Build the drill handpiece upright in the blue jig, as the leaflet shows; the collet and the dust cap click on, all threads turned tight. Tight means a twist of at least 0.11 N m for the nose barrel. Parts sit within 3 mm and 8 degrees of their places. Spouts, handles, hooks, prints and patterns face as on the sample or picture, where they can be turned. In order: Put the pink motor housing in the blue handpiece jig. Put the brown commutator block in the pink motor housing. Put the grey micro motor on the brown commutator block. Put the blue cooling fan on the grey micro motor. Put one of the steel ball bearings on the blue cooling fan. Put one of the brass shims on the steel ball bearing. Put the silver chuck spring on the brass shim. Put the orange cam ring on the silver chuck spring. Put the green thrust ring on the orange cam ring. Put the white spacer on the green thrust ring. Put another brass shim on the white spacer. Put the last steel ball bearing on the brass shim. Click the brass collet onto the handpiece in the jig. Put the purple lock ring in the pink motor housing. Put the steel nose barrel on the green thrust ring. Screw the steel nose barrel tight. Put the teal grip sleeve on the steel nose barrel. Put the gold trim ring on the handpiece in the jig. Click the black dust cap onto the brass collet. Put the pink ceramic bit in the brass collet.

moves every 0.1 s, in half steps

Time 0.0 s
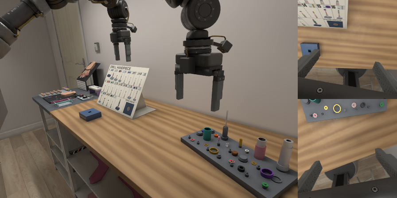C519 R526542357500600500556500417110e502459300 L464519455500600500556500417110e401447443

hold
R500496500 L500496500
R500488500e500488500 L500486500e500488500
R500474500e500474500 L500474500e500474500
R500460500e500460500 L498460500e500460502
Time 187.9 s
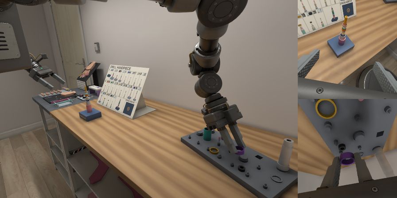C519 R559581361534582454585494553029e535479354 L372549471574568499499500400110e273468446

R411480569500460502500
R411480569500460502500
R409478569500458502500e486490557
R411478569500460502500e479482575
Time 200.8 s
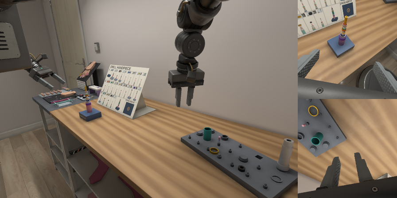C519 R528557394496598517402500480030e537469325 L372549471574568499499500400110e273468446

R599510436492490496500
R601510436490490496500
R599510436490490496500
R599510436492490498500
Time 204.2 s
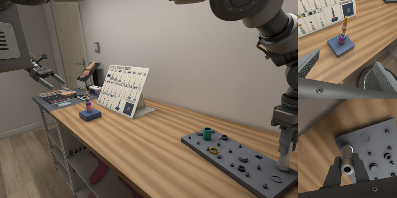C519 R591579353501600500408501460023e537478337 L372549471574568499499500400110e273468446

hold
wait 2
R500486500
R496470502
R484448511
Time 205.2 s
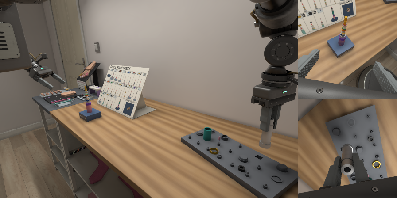C519 R578564361501600500408501460023e537470325 L372549470574568499499500400110e273468446

R401476564
R399482566500502502500
R397482568
R397482566
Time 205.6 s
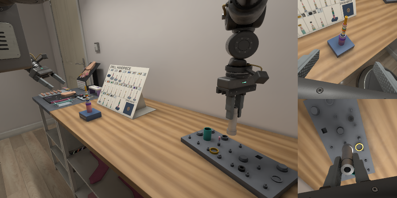C519 R559560375501600500408501461023e536469322 L372549471574568499499500400110e273468446

R397480566
R399482564
R399482566
R399482566
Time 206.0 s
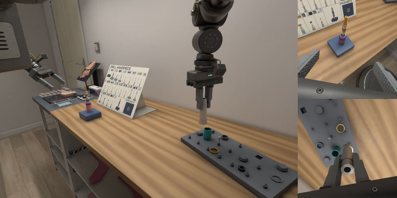C519 R539556388501600500408501461023e537469329 L372549471574568499499500400110e273468446

R399482566
R399482564
R397480564500502500500
R399480564
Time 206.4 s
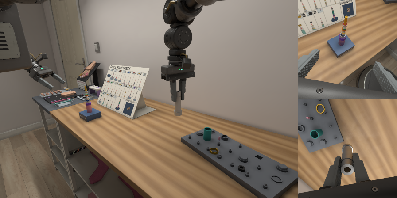C519 R519553401501600500408501461023e537468344 L372549471574568499499500400110e273468446

R399482566e482450607 Le500500502
R399482566e474438613
R399478568e466434615
R397480564e458458610
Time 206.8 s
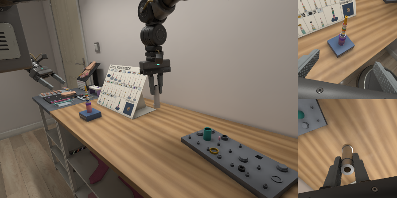C519 R499549414501600500408501461023e532460366 L372550471574568499499500400110e273468446

R399480564e452470606
R399480564500502502500e444476604
R399482564e434470604
R401482564e428464597
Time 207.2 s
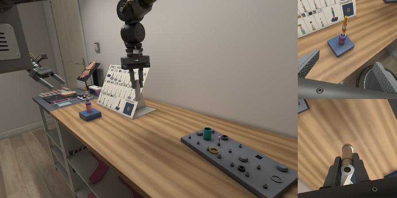C519 R480545427501600500407501462023e522453387 L372549471574568499499500400110e273468446

R399480564e420466593
R399480564e423478583
R399480566
R401480564500500500500
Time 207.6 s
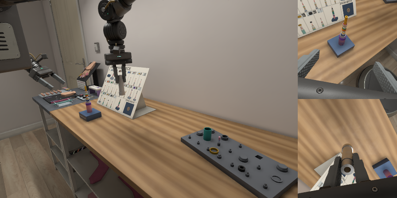C519 R460542440501600500407501462023e506448404 L372549471574568499499500400110e273468446

R401480564
R401480564
R399480564
R399482564
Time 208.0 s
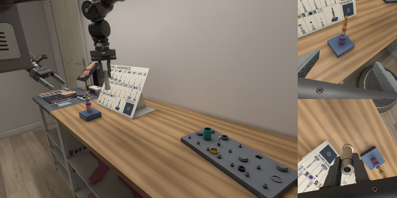C519 R443538451501600499407501462023e487447417 L372549471574568499499500400110e273468446

R399482564500502500500e388478544
R401482564e383472536
R401478564e379476529
R402480562
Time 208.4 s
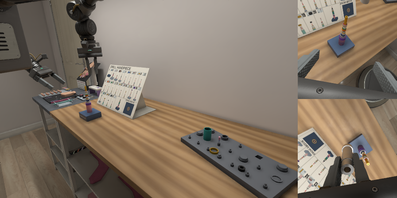C519 R421534466501600499407501463023e464443425 L372549471574568499499500400110e273468446

R406484560
R422496551
R443504538
R469510523
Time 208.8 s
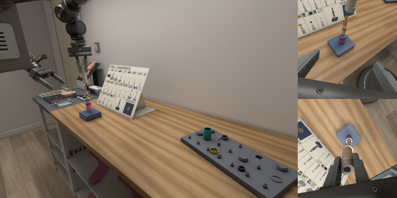C519 R406534475501600499407501463023e443445429 L372550471574568499499500400110e273468446

R488510510
R498508502
hold
hold
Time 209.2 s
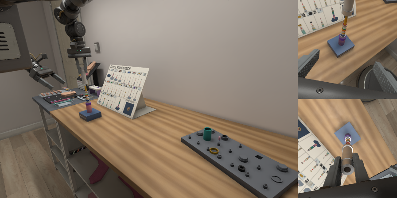C519 R406535476501600499407501463023e440447429 L372549471574568499499500400110e273468446

R500500500
hold
hold
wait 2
R500508498500500502500
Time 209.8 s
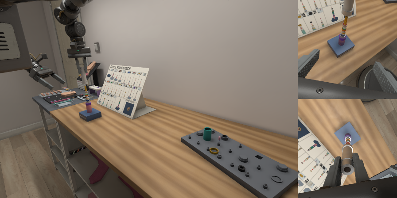C519 R406535476501600499407501463023e441447429 L372549471574568499499500400110e273468446

R498518498
R498528498
R500532500
R500538500
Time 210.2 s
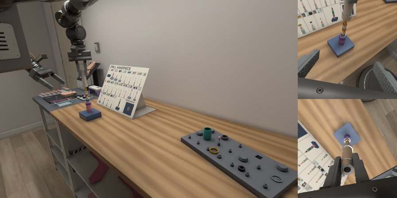C519 R405540476500600499407500463023e441450430 L372549471574568499499500400110e273468446

R500544500
R500546500502500500500
R500546500
R500544500
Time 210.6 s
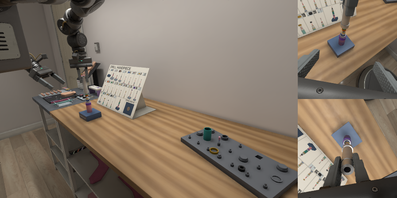C519 R405549476500600500407500463023e441456430 L372549471574568499499500400110e273468446

R500542498
R500530500
R500520500
R502508500
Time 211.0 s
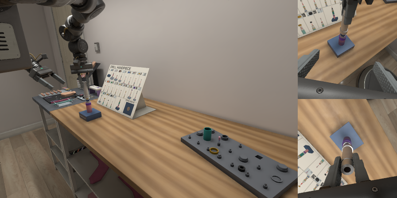C519 R405555476500600500407500463023e440461431 L372549471574568499499500400110e273468446

hold
hold
hold
R500504500
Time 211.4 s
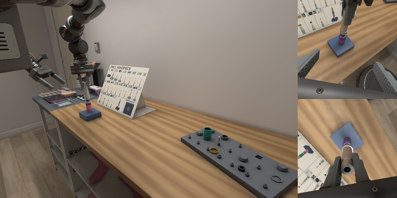C519 R405556476500600500407500463023e440461431 L372549471574568499499500400110e273468446

R500508500
R500510500
R500508500
R500506498
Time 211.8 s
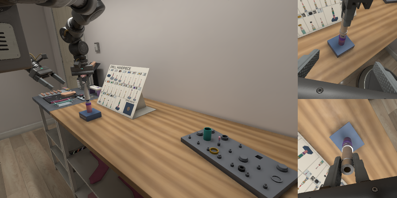C519 R405558476500600500407500463023e440462431 L372549471574568499499500400110e273468446

hold
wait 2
R500504500
R500508500500502500500
R500510500500508500500
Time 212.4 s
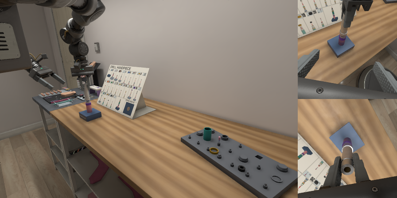C519 R405559476500600500407500464023e440463431 L372549471574568499499500400110e273468446

R500508500500516500500
R500506500500526500500
R500506500500536500500
R502504500500540500500
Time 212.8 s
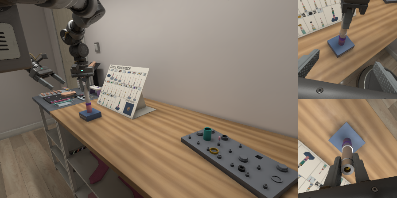C519 R405560476500600500402500479023e440466431 L372549471574568499499500400110e273468446

R502502500500542500500
R502500500500542500500
R498500500500542500500
R498500500500542500500
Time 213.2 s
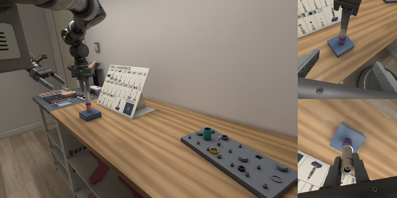C519 R406560476500600500400500508023e440468431 L372549471574568499499500400110e273468446

R498500498500542500500
R502500498500544500500
R502500498500542500500
R502500500500542500500
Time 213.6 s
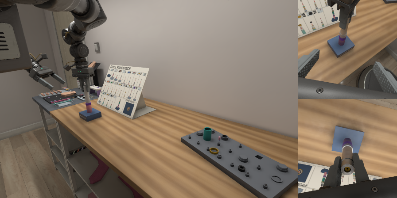C519 R406560476500600500407500537023e441470431 L372549471574568499499500400110e273468446

R502500500500542500500
R500502500500544500500e500500498
R500504500500542500500
R498504500500542500500
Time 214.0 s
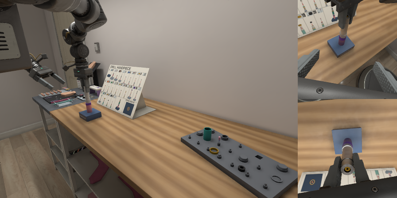C519 R406561476500600500422500562023e441471431 L372549471574568499499500400110e273468446

R500506500500542500500e498504500
R500506500500540500500
R500506498500544500500e500498500
R500504500500566500500e500502498
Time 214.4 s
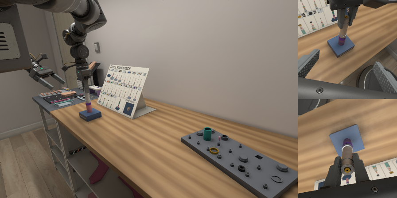C519 R406562476500600500443500582023e441471431 L372549471574568499499500400110e273468446

R500504500500588500500e498504502
R500504500500604500500e498504502
R500504500500608500500e500500500
R500504500500608500500
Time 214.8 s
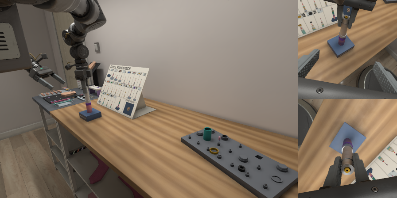C519 R406562476500600500505500600023e441471431 L372549471574568499499500400110e273468446

R500504500500608500500e500504498
R500504500500608500500e498498500
R500504500500608500500
R500504500500608500500e500504500
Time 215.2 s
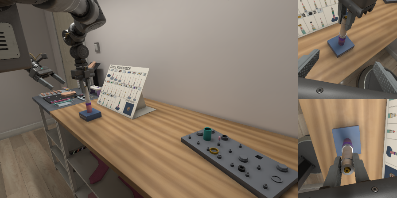C519 R405562476500600500571500571023e440472431 L372549471574568499499500400110e273468446

R502504500500606502500e504500502
R502504500500606502500e506500502
R500504498500604500500
R500502498498582500500
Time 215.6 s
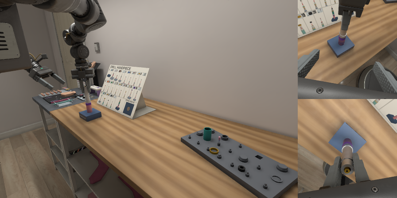C519 R406562476500600500600500506023e441472431 L372550470574568499499500400110e273468446

R500500500498556500500
R500498500498530502500
R500498498500512500500
hold
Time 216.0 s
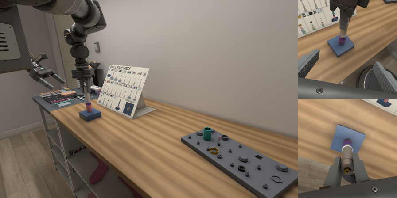C519 R406562476500600499598500480023e441474431 L372549471574568499499500400110e273468446

hold
hold
R500500498500500500510
R500500498500500500507
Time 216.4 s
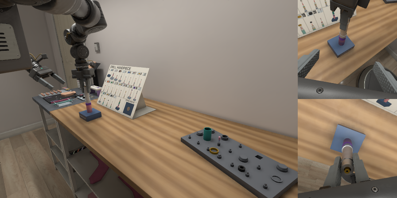C519 R406562476500600500598500480023e441474431 L372549471574568499499500400110e273468446

hold
hold
R500500500500492500500
R500500500500476500500
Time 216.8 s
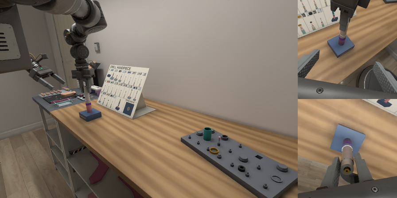C519 R406562476500600500598500481030e441474431 L372549471574568499499500400110e273468446

R500500500500448500500
R500500500500416500500e494478502
R500498500500394500500
R500498500500384500500
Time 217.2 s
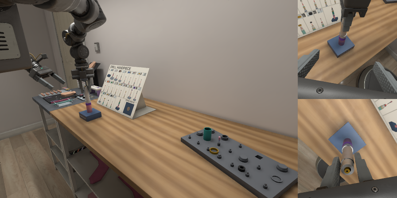C519 R406562476500600500595500531030e440471431 L372549471574568499499500400110e273468446

R500500500500382500500
R500500500500382500500
R500500500500382500500e492468502
R500498498500384500500e494478500
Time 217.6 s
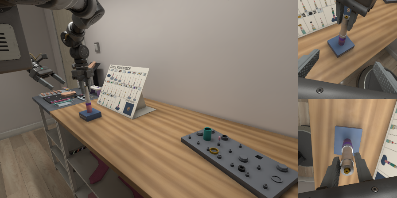C519 R406562476500600500534500594030e439466431 L372550471574568499499500400110e273468446

R500498498500382500500
R500498500500384502500e502494502
R502502498500382502500e504498500
R502500500500382500500e504502502
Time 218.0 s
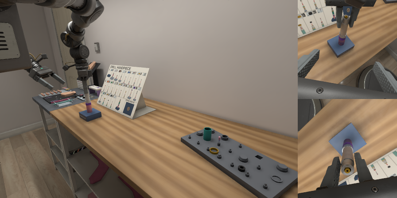C519 R405562476499600499457500590030e439464431 L372550471574568499499500400110e273468446

R502500500502382500500e504500500
R500500500502382500500e504504500
R500498500500382500500
R500500498500382500500e500504500
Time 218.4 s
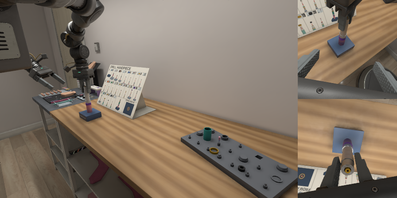C519 R406562476500600500405500531030e439464431 L372549471574568499499500400110e273468446

R500498500500382500500
R500500500500382502500e504504500
R500500502500380502500e502504502
R500500500502382502500e508504500
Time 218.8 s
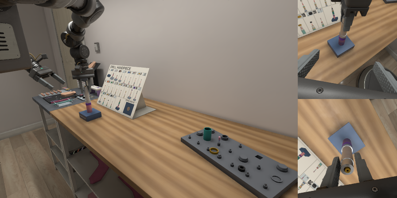C519 R406562476499600499411499454030e439464431 L372549471574568499499500400110e273468446

R500500500502382500500e500500500
R500498498502382500500e500498498
R500500498500382500500e498500500
R500500500500382500500e496496500
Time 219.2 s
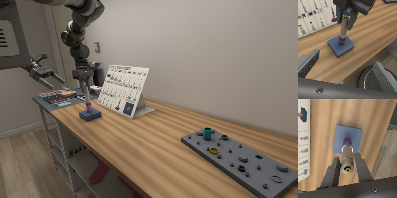C519 R406562476499600500472500404030e439464431 L372550471574568499499500400110e273467446

R500504498500382500500e498500500
R500496502500382500500
R502500500500398500500
R500498500500426500500e492486500
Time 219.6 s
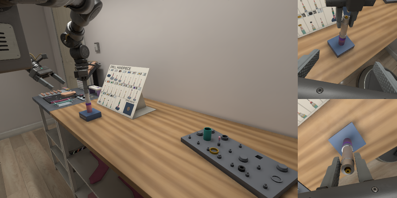C519 R406562476500600499544500410030e437462431 L372549471574568499499500400110e273468446

R500500498500458500500
R500500498500480500500
R500500500
hold
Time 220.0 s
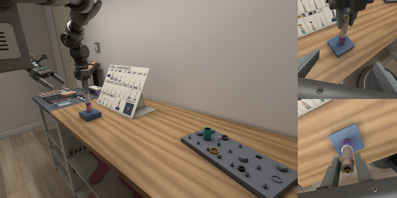C519 R406562476500600499555500417030e437461431 L372549471574568499499500400110e273468446

R500500500500502500470
hold
hold
hold
hold
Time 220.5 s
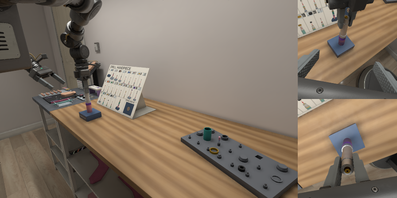C519 R406562476500600500555500416023e437461431 L372549471574568499499500400110e273468446

hold
R500502500500516500500
R500504500500536500500
R500504500500568500500
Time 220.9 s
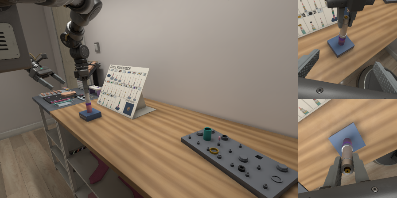C519 R406562476500600500546500411023e438462431 L372549471574568499499500400110e273468446

R500504500500594500500
R500504500500612500500
R500504500500618500500
R500504498500616502500
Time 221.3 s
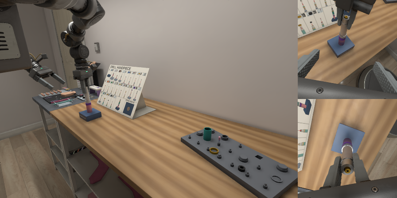C519 R405562476500600500469500405023e439467431 L372549471574568499499500400110e273468446

R500504498500616502500
R500504500498618500500
R500504500498618500500e498522498
R500504498498618500500e500512500
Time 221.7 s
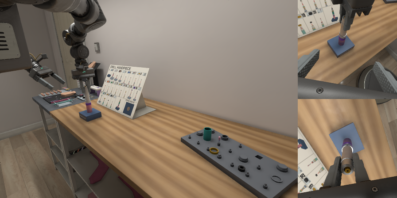C519 R406562476500600500411500455023e440471431 L372549471574568499499500400110e273468446

R500504498500616500500e504504498
R500504498500616500500e502502498
R500504498498616502500e500500502
R500504498498616502500e500500502
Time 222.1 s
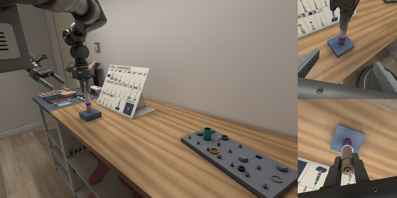C519 R406562476500600500405500531023e441471431 L372549471574568499499500400110e273468446

R500504500498616500500e496502498
R498504500498616500500e496504498
R500504498500616500500e500502502
R500504498500618500500
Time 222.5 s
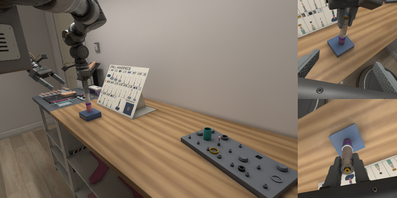C519 R406562476500600500455500589023e441471431 L372549471574568499499500400110e273468446

R500504500500616502500e502506502
R500504500498616502500e498500500
R500504500498616500500e496496498
R498504500500616500500e500502498
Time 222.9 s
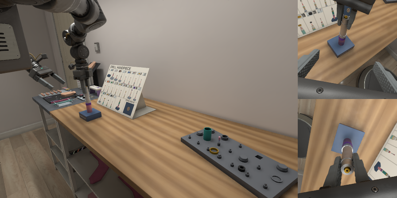C519 R406562476500600500532500595023e441471431 L372550470574568499499500400110e273468446

R498504500500616500500e500504498
R500504500500616502500e502502502
R500504500500616502500e502500502
R500504500500614500500
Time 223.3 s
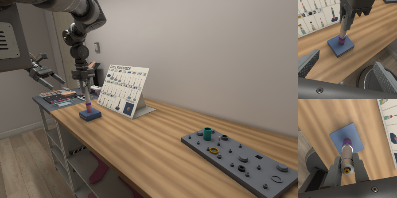C519 R406562476500600500589500545023e441471431 L372549470574568499499500400110e273468446

R500504500498612500500e498504498
R500502500500588502500
R500500500500558502500
R500500500500530500500
